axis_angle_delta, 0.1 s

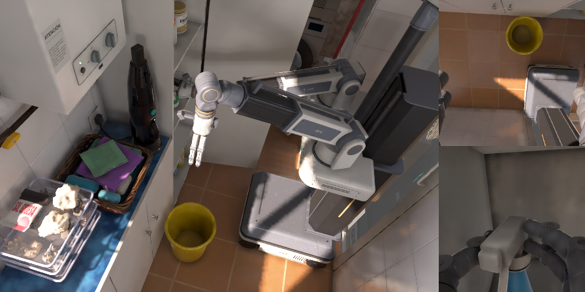R 813 61 996, 100 5 -3, 5 -100 0, 25, tips 0 -22 146, 12 20 147, -12 20 147. L 528 415 1112, 0 0 -100, 0 -100 0, 126, tips 0 75 145, 12 -74 147, -12 -74 147. Camera 393 1071 1926, 7 -63 -77, -96 -25 11

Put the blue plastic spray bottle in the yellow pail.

right position: 0.0 0.0 0.0; gripper: 1.0; thumb: 0.0 0.2 -0.1; index: 0.0 -0.2 -0.1; middle: 0.0 -0.2 -0.1
left position: 0.0 0.0 0.0; rotation: 0.58 -0.81 -0.02 0.1
